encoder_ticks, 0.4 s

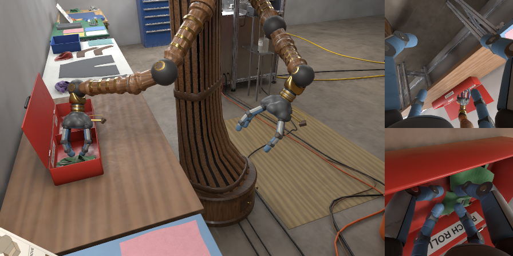R joints 93 49 86 72 -18 -89 -79, -302 -840 885, 22 -48 -85, -7 -87 48, 37, tips 0 -28 179, 29 0 178, 0 28 179, -28 0 178. L joints -49 60 -34 27 65 -75 -170, 406 -547 990, -44 -40 -81, 70 -72 -2, 160, tips 0 89 179, 90 0 179, 0 -90 179, -90 0 179. Torso joints 529. Base. Camera 643 -1505 1599, -41 76 -51, 89 46 -3
3106,2605,3028,2870,1844,1037,1148,37,0,-28,179,29,0,178,0,28,179,-28,0,178,1494,2726,1663,2353,2788,1198,119,160,0,89,179,90,0,179,0,-90,179,-90,0,179,529,0,0,2048

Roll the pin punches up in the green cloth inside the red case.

3113,2610,3022,2855,1842,1046,1153,37,0,-28,179,29,0,179,0,29,179,-29,0,179,1494,2726,1663,2353,2788,1198,119,159,0,90,179,90,0,178,0,-89,178,-90,0,178,529,0,0,2048
